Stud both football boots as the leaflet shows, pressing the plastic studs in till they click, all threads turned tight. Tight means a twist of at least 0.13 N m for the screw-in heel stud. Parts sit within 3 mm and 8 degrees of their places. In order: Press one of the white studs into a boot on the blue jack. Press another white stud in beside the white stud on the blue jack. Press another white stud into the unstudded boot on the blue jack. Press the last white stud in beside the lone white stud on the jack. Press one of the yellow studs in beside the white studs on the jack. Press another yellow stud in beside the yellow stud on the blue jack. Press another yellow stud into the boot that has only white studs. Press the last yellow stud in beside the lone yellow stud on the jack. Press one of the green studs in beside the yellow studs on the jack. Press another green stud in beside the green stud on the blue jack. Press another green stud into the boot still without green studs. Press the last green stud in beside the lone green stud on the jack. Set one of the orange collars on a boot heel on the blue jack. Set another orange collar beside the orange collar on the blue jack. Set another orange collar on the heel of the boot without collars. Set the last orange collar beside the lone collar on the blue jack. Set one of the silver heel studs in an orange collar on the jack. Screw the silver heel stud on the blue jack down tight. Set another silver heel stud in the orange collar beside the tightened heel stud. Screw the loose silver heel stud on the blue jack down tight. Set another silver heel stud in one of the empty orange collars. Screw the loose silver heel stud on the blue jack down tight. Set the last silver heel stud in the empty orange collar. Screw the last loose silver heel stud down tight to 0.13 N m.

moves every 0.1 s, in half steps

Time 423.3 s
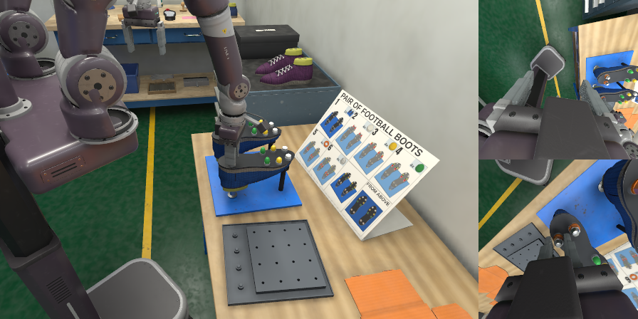C538 R498639423499600500526500596024e474518408 L428587496500600500599500485094e387483464

hold
R498498498500500500500
hold
R498500498500524500500
R498500498500568500500
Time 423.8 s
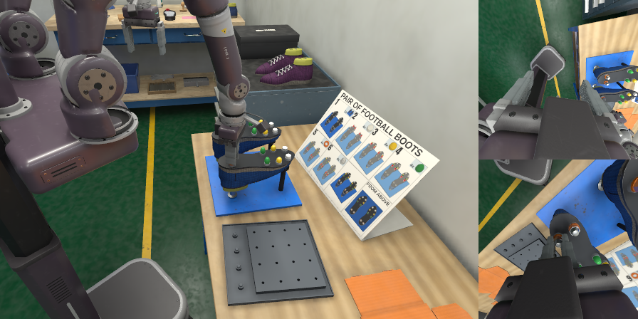C538 R498639423500600500533500595016e474518408 L428587496500600500599500485094e387483464

R498500498500598500500
R498500498500606500500
R498500498500606500500e498504500
R498500498500606502500
R498500498500608502500
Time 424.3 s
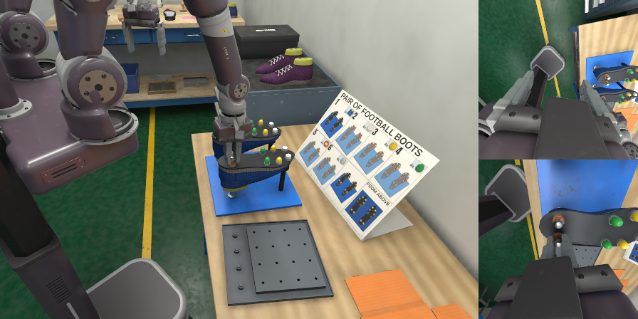C538 R498639423500600500596500528016e473518408 L428587496500600500599500485094e386484464

R498500498500610500500
R498500498500608500500
R498500498502606500500
R498500498502606500500
R498500498500606500500e496504498 Le500498500
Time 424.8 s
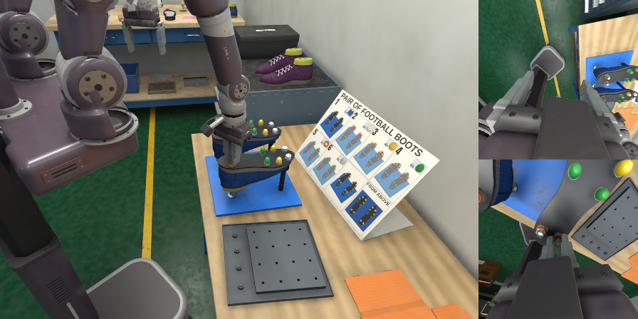C538 R498639423500600500574500433016e474518408 L428587496500600500599500485094e386484464

R498500498500608500500
R498500498500610500500
R498500498502608500500
R498500498502606500500
R498500498502606500500
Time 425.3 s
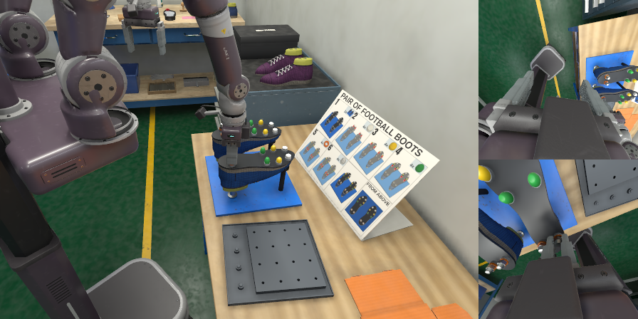C538 R498639423500600500484500401016e473518408 L428587496500600500599500485094e387483464

R498500498502608500500
R498500500502608500500
R498500500502608500500
R498500500502608500500
R498500500500608500500
